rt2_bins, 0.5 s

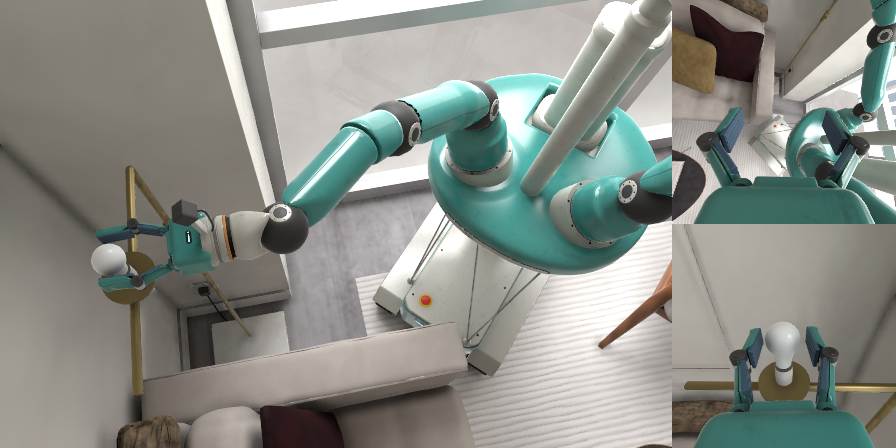R 770 -431 1395, 72 -69 4, -69 -72 2, 56. L 366 289 1335, 36 -72 -60, -67 -64 37, 96. Camera 801 -40 2063, -33 -23 -91, -56 83 -1

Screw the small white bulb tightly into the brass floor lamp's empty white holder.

0 127 128 128 129 126 165 106 129 128 128 128 128 128 0
